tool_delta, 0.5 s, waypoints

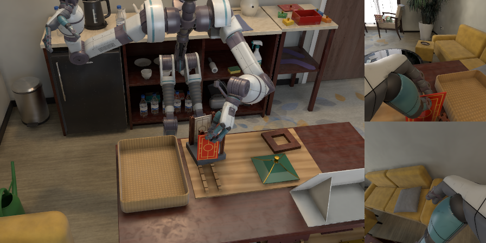R -556 758 1610, 45 58 -68, -89 29 -34, 119, tips 21 -14 152, 30 130 154, 6 130 155. L 135 1022 1232, -57 82 -10, -17 0 99, 0, tips 22 -48 152, 33 -66 154, 9 -66 153. Base. Camera 2015, 1 61 79, 100 -1 0

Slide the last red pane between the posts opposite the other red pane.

R500500500t500500500 L614505341468504543500t503479491i498511495m499510495 B500500500
